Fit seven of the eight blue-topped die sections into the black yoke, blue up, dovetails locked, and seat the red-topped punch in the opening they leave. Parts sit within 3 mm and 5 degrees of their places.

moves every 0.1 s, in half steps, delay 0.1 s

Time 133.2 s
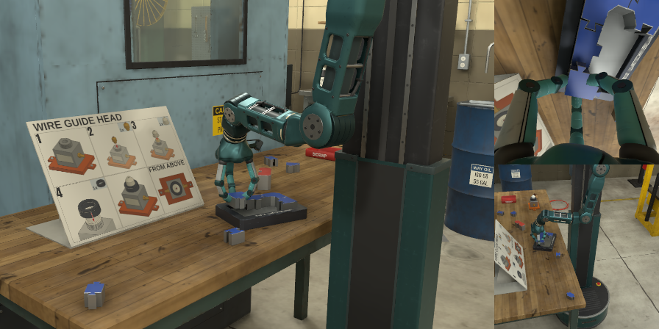C513 R495601587503600499527498404030t500477651i521512651m480511652e543543521

R500512500m539479468
R500508500m539479468
R500506500m539479468
R502504500m539479468
Rm539479468
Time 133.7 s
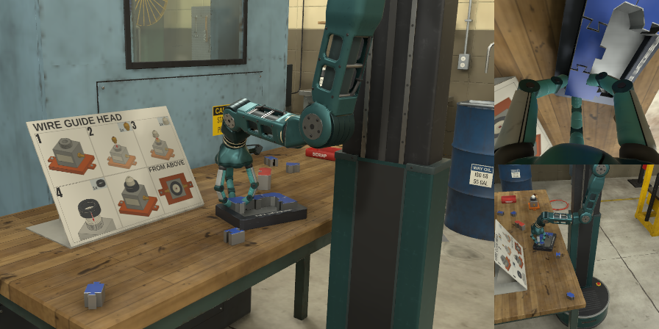C513 R495604587503600499527498404030t500477651i521512651m480511652e543543522

Rm539479468
Rm539479468
Rm539479468
R500500498t500524488i469482480m532483479
Rt500509497i488493495m512494495
R500502498t500499500i500500501m500500501
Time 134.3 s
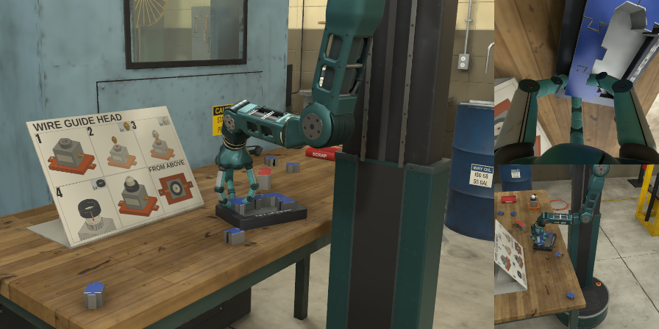C513 R495604587503600499527498404031t500477652i522512652m480512652e543543522

Rt500499500i501500500m499501500
Rt500498500i501501500m499501500
Rt500498499i501501499m498501499
Rt500495500i504502500m495503500
Rt500494500i504503499m493504500
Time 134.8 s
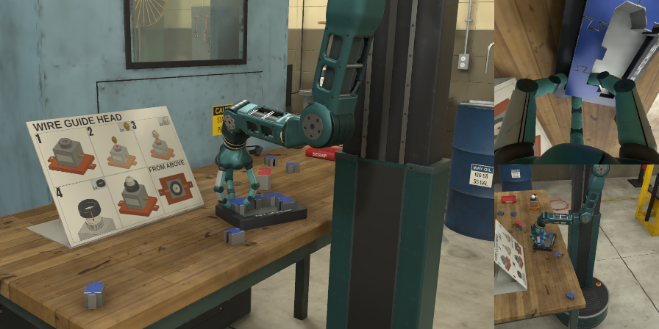C513 R495604587503600499527498404037t500474652i524514652m478513652e543543522

Rt500495501i503502500m494503501
R502492500t500490501i505503500m490506501
R500478500t500489501m490506501
R500468502t500494500m494503500
R498464498t500499500m499500500
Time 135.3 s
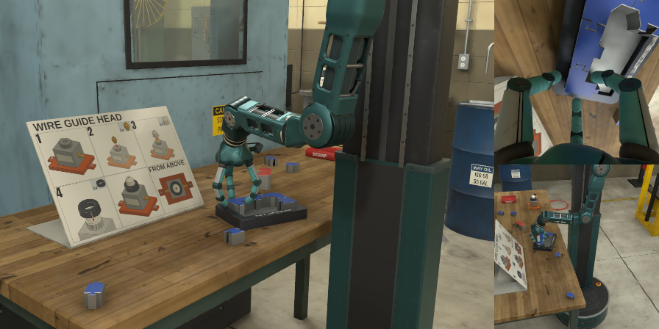C513 R495602587503600499527498404058t500462652i530518652m467519652e543543522

R488470476500494500500t500503500m502499500
R472480442500488500500
R456492409500482500500
R444496384500476500500
R438498373500474502500
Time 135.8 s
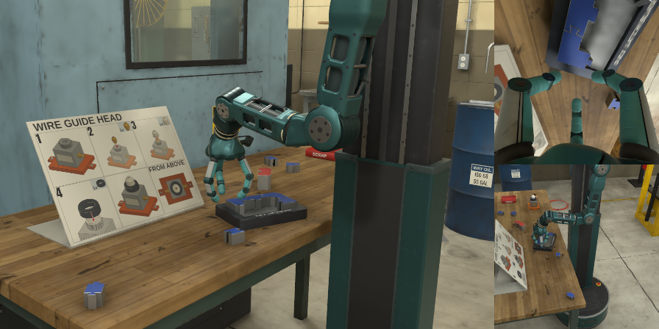C513 R489596573503600500536499407056t500464652i531518652m468519652e545544517

R436500371498474502500
R436502371498474502500
R436502371498472502500
R436502371498472502500
R434502370498474502500
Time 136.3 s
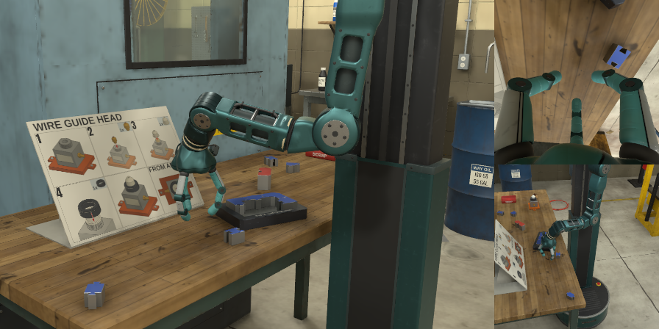C513 R472596539502600501558499418056t500464652i531518652m468519652e546544512

R432504368498474502500
R432504368498474502500
R434504368498474502500
R434504370498474502500
R434504370498472502500
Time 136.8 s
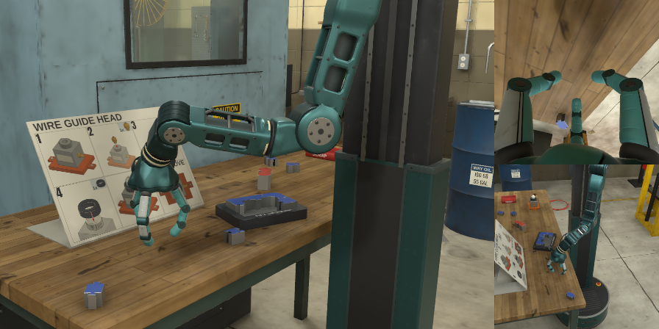C513 R455597505501600501575500434056t500464652i531518652m468519652e534542507

R434504370498472502500
R442504384498476502500
R451504402498480502500
R463504424498484502500
R471504444498488502500
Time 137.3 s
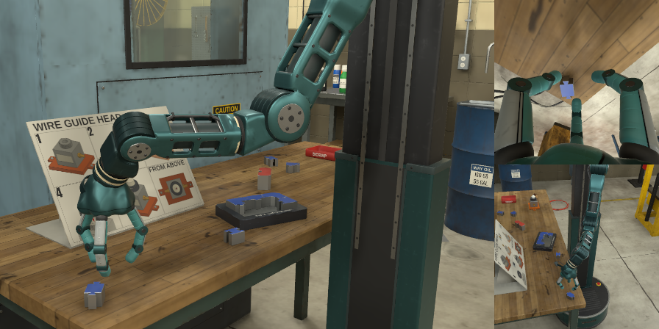C513 R440598475501600501588500452056t500464652i531518652m468519652e517534494

R480504462498492502500
R486504475
R492504486500498500500
R495502493
hold
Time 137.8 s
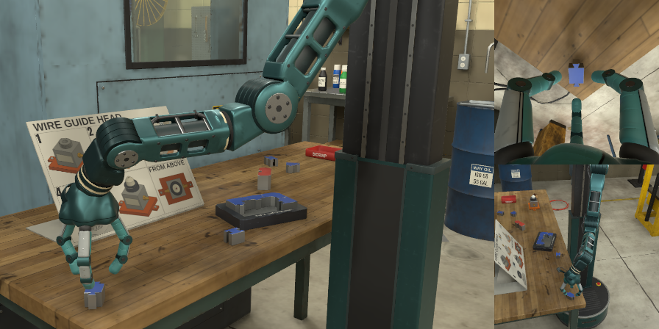C513 R436599467500600501590500457056t500464652i531518652m468519652e510529488

hold
R502500500
hold
Rt500501500m501499500
R500506500t500505500i496498500m504498500
R500514500500498500500
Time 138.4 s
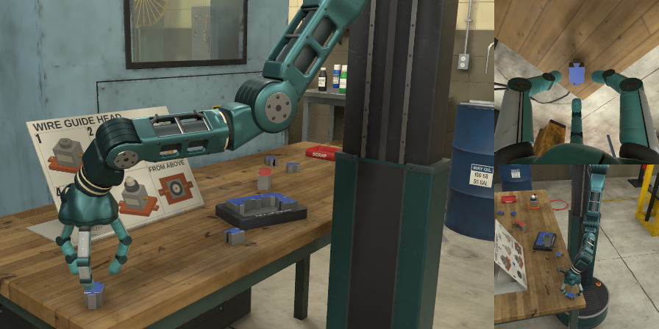C513 R436599466500600500590500457056t500464652i531518652m468519652e510529488

R502526500t500505500m504498500
R502536502t500505500i496498500m504498500
R500534500t500505500i496498500m504498500
R500526500t500505500m504498500
R500514500t500505500i496498500m504498500
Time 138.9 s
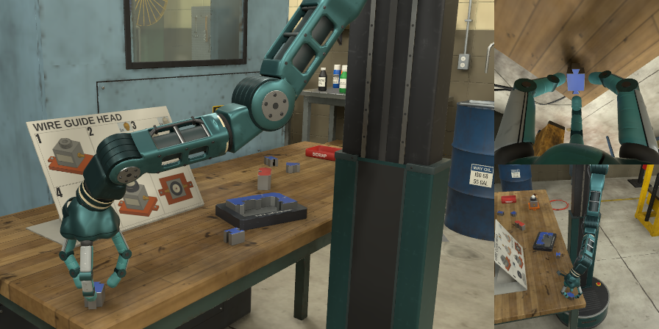C513 R437606467501600501591500458043t500472652i526515652m473515652e508528487

Rt500505500i496498500m504498500
Rt500499500m504498500
Ri496498500m500500499
Rt500510496i489494495m512493495
Rt500524489i474485485m527484484
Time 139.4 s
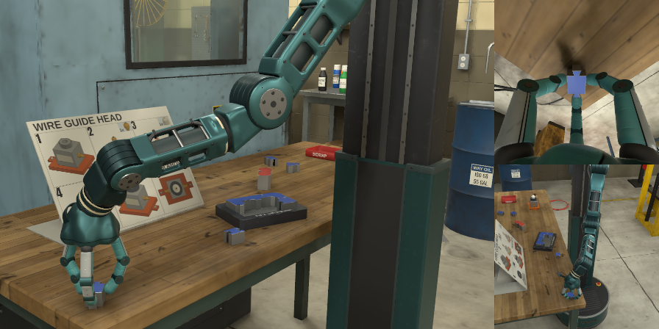C513 R437608467500600500591500458036t500474653i522513652m476514652e508527487

Rt500531484i467481476m535480476
R498500502t500525488i472484482m527484483
Ri472484481m521488487
Rt500524488i472483482m519489489
hold
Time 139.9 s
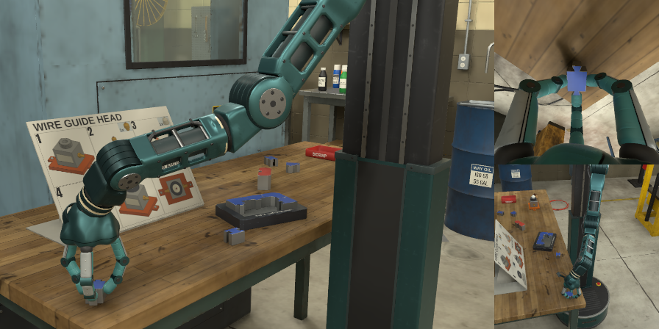C513 R437608467500600501591500458026t500477652i520512651m485509649e508527487

hold
Ri472483481
Rt500524487i472482481
Ri473482481m520490488
Ri473482481m520490488
Ri473482481m519490488
Ri473481481m519490488
R500498500t501524487i473481481m519490488
R500492500t501524487i473481481m519490488
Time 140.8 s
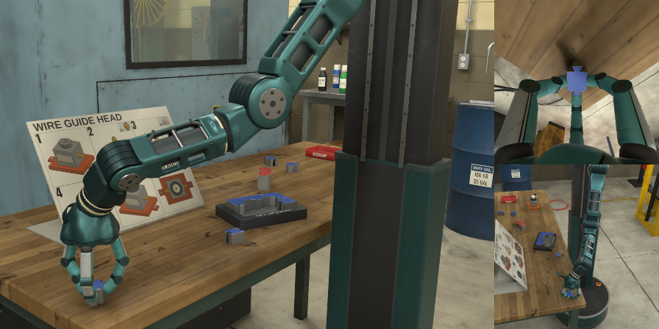C513 R436608467500600501591500458026t500477652i520512651m484509650e508527487

R500486500t501524487i473481481m519490489
R500476500t501525487i473480481m519491489
R502468502t501525487i473480481m519491489
R511456516500504502500t501526486i472479479m521490488
R526448535500510500500t501529483i468477475m524488485
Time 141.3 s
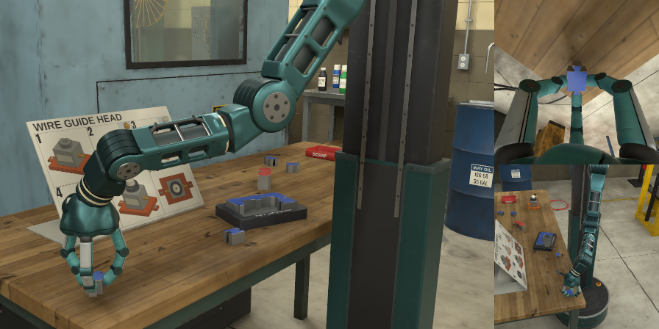C513 R437603467500600500591500458026t500477652i520512651m484509649e509529488

R551450568500518500500t501532480i465475470m527486481
R568456596500526500500t501533479i464475468m529485480
R581468614502532498500t501533479i464474468m528486480
R583476617502532498500t501533479i463474468m528486481
R583484617502532498500t501533479i463474468m528486481
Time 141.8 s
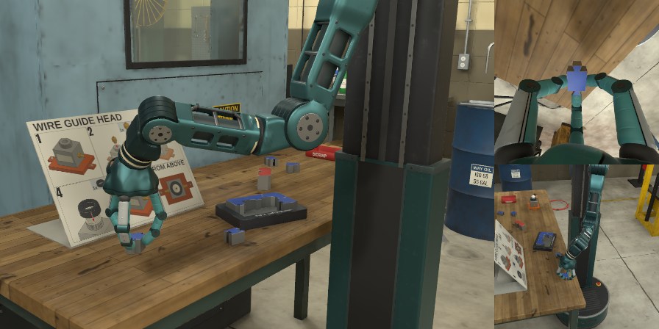C513 R452592489500600500580501440025t500478651i520511651m485509649e526539500

R585488617502534498500t501533479i463474468m527486482
R583492617502534498500t501533479i463474467m527487482
R585496617502532498500t501533479i463474467m527487482
R585496617502532498500t501534479i463474467m527487482
R585498617502534498500t501534479i463473467m527487483
